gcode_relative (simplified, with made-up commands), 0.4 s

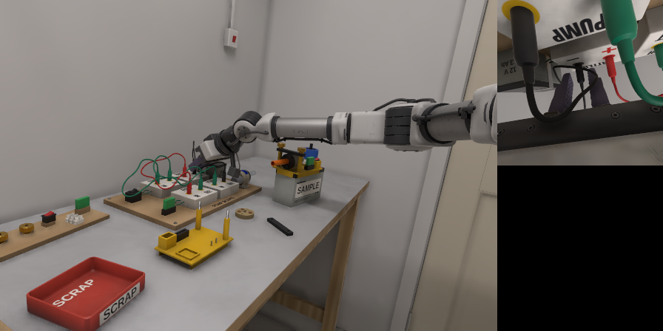R 947 -331 844, 77 -11 -63, 13 99 -2, 23. Base. Camera 377 411 1079, 46 -86 -23, -86 -49 10

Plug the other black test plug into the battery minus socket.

G91 G1 X-3.7 Y0.6 Z3.5
